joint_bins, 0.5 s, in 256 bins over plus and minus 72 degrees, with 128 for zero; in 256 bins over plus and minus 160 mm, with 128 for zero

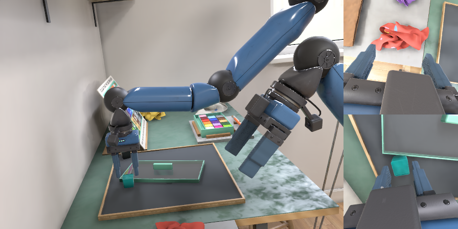R joints 5 44 53 0 -97 96, 675 -270 56, 0 0 -100, -98 20 0, 44. L joints -11 3 139 0 -103 0, 495 131 213, 63 -13 -77, -20 -98 0, 94. Torso joints 620. Camera 750 650 457, -24 -94 -25, -96 27 -10

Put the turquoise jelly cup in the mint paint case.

128 128 124 128 131 128 119 128 128 128 128 128 128 255 128
